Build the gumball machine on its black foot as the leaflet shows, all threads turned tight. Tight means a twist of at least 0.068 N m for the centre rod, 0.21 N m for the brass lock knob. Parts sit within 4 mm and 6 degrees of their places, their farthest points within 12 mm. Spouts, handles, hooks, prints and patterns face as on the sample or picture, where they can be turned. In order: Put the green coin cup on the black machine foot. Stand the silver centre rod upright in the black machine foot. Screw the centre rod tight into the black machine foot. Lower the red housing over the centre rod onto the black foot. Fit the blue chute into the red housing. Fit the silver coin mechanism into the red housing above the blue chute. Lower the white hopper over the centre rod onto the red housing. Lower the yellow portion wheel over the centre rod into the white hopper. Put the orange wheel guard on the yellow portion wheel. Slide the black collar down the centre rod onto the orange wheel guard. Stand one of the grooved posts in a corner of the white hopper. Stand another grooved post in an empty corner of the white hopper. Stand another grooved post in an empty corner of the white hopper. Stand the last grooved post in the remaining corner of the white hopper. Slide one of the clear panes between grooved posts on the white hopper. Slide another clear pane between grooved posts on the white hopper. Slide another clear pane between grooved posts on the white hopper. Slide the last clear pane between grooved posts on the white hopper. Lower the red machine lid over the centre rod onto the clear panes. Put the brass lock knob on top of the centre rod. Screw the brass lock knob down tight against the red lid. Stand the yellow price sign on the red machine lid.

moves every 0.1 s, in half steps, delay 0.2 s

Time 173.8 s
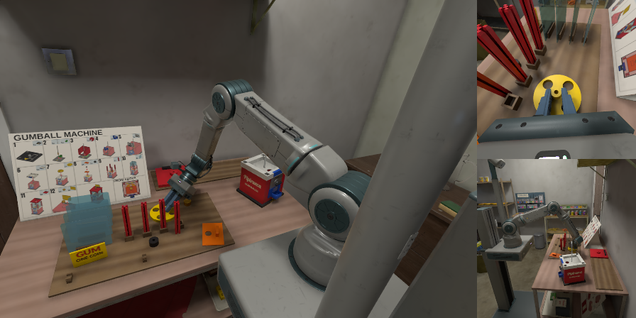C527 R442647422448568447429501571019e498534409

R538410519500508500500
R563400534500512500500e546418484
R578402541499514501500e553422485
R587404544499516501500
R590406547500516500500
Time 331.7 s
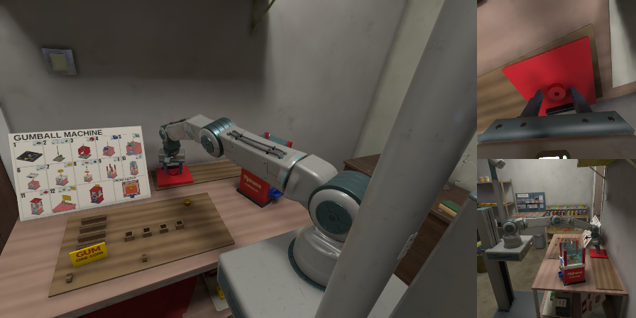C527 R435647489497597525401501485055e491564410

hold
R499500499500500500460
R500500500500500500460
R500500500500500500460
R500500500500500500490
R500500500500500500490
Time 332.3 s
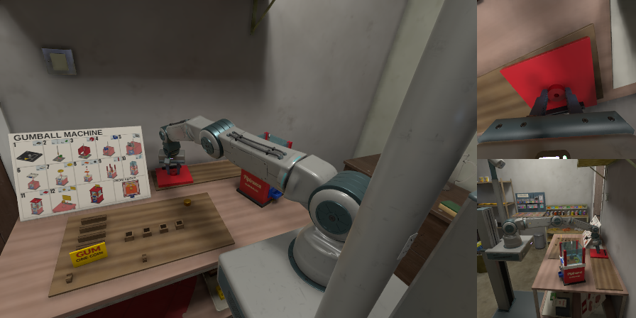C527 R435647489497597525401501485034e491564410

R500500500500500500490
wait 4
R500482500
R500460500
R500424500
R501398499
R510378499
R524374496500498500500
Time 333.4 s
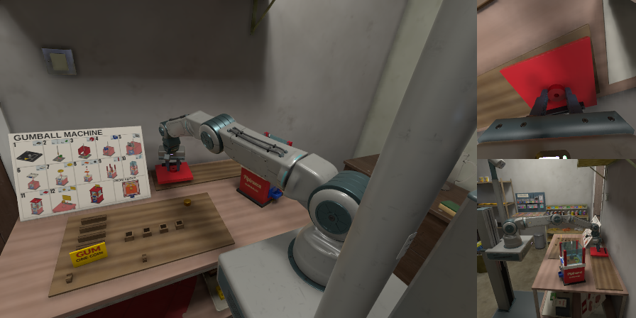C527 R435637489497597525401501485034e491554409

R547378491500496500500
R567386488500494500500
R584398486500492500500
R595408486500490500500
R601416483500490500500
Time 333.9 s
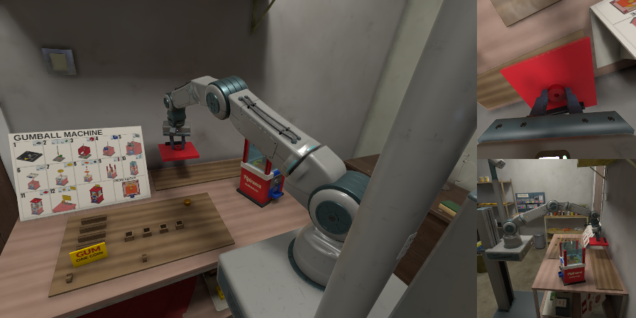C527 R445607487496597525402501481034e499523403

R604416483500490500500
R604418483499490499500
R606420483499490499500
R608428482500488500500
R612432481501488499500
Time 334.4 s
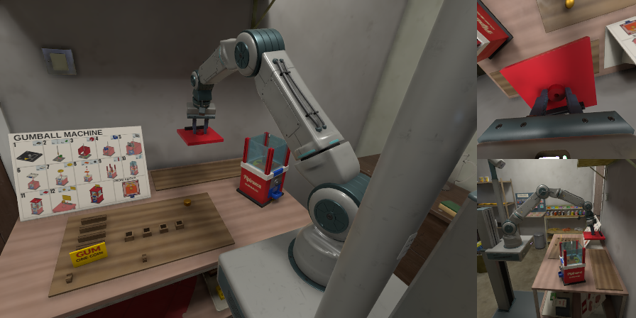C527 R471586483494597524404500472034e517498395

R618440481501488499500
R619450482500488500500
R625462482500488500500
R628472482500488500500
R629484481500488500500
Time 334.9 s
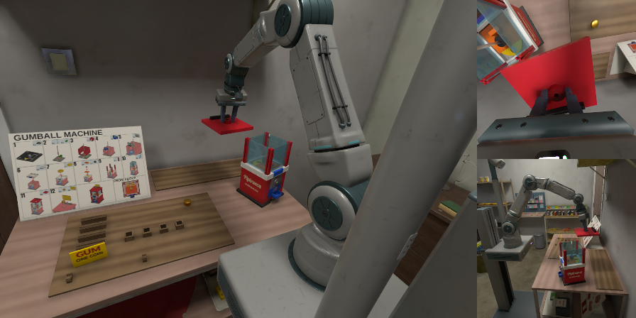C527 R500572478491597524408501462034e536484385

R626496481500488500500
R613510482499488499500
R596518485499490499500
R562526490500494500500
R534526495
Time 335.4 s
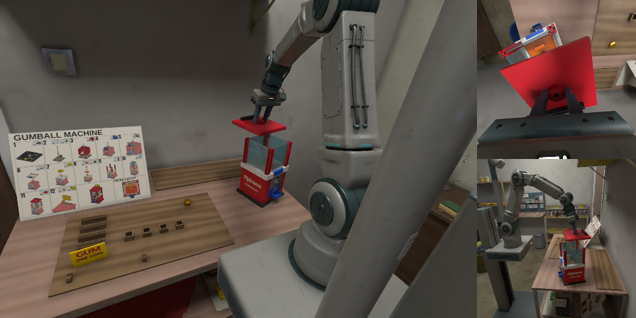C527 R531571473488597522412500452034e550479380

R511516497
hold
R500498500
hold
hold
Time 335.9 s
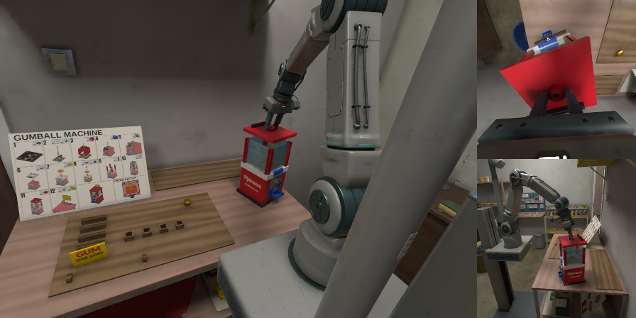C527 R538575472488597522413500450034e551479381

hold
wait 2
R499500499
R499504499
R499508499
R500510500
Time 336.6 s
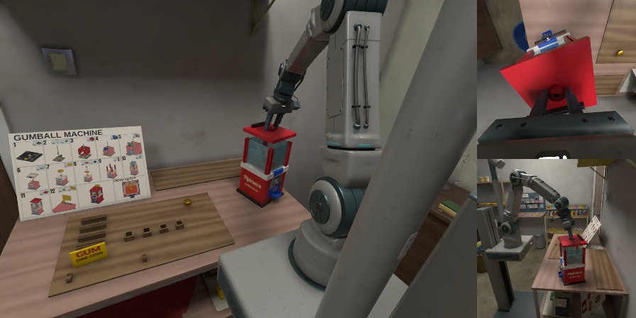C527 R538576472488597522413500450034e551479381

R501510501
R501510499e491502506
R501508499
R500508500
R503508500
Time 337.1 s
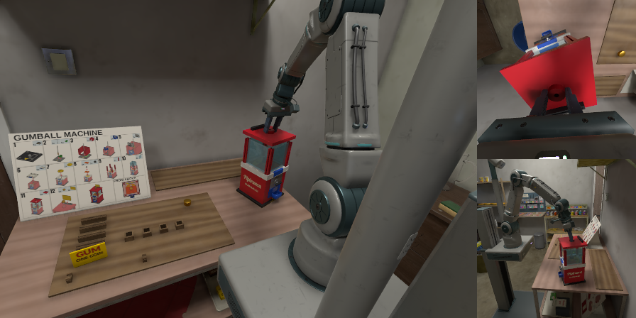C527 R538579472488597522413500450034e550479382

R501510499
R501510499
R500510500
R501510499
R501510499
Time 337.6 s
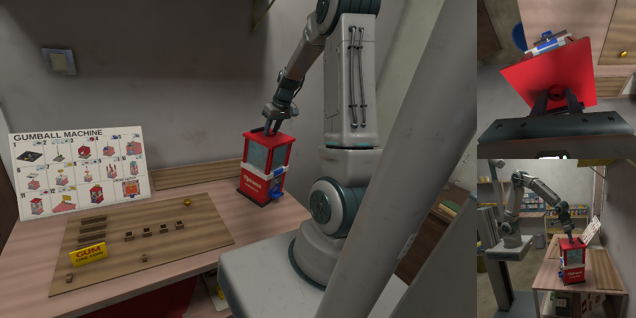C527 R538582472488597522413500450034e550480384

R501510499
R500510500
R501510499
R501508499
R501512499
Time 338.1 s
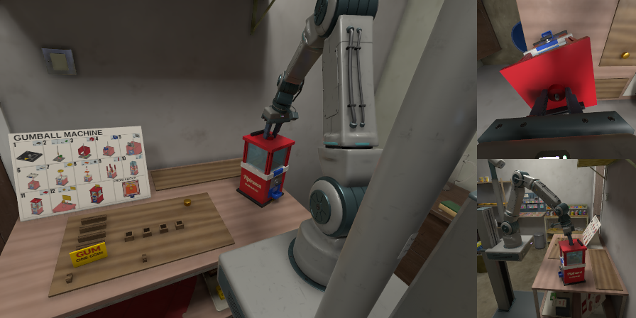C527 R538585472488597522413500450034e550481385

R500498500
hold
hold
hold
hold
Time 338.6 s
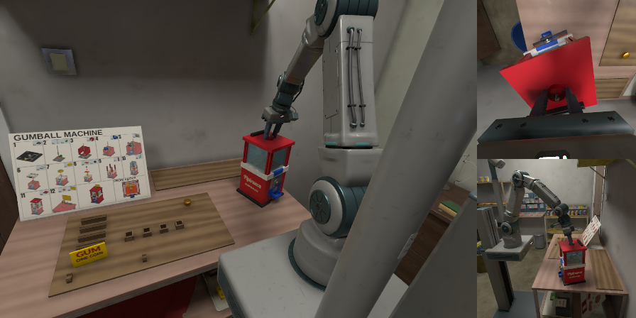C527 R538585472488597522413500450034e550481385

hold
hold
R500500500500500500521
hold
hold
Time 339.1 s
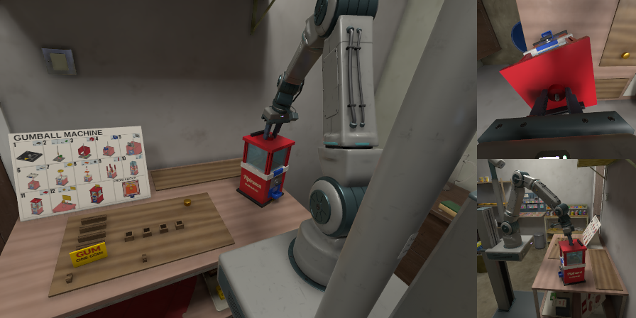C527 R538585472488597522413500450035e550481385

hold
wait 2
R500482500
R497462497500498500500
R483448491500490497500
R462450481499480496500
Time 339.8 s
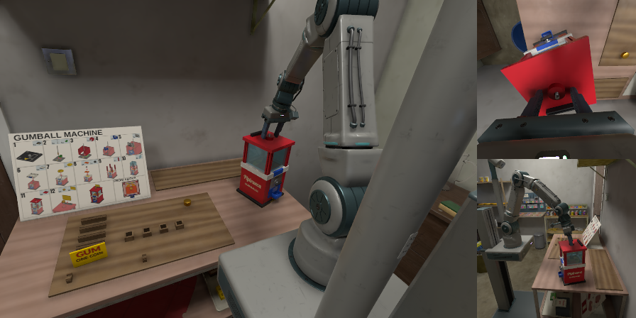C527 R538581472488597522413500450055e550480383

R427462470499462493500
R400476457496444490500
R384498448496434487500
R379520447496432487500
R384546448496436490500
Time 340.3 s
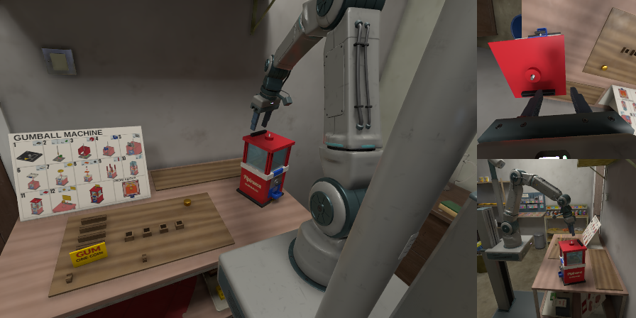C527 R519573464488598515438504422055e547478378

R392566451496440490495
R402582456496444490500
R410592459497448491500
R416600462497452491500
R420604463497454491500
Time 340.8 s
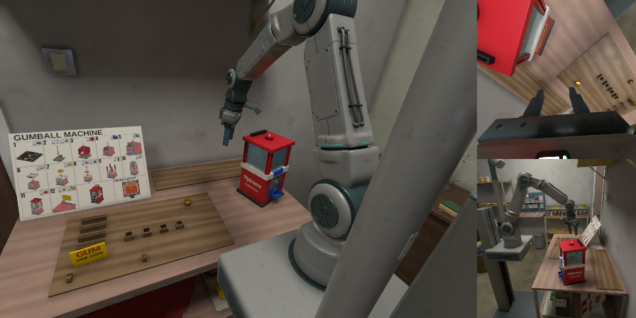C527 R492590451491599506487505401050e536484385

R423606466499456493500
R427608468499458493500
R428608466499458493500
R430608468499460493500
R438604471497466494500
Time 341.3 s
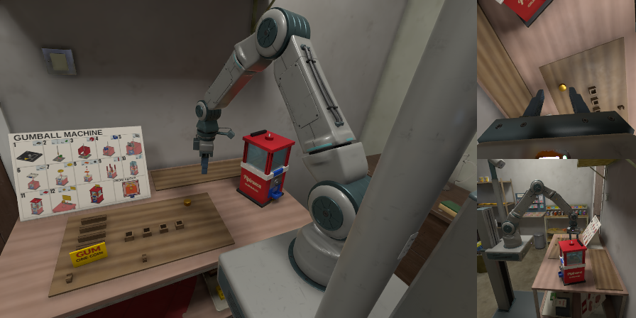C527 R472618442497600502526502404050e519498397

R451594478499472496500
R471572487499482499500
R486548494500492500500
R497522497500498500500
R500506500
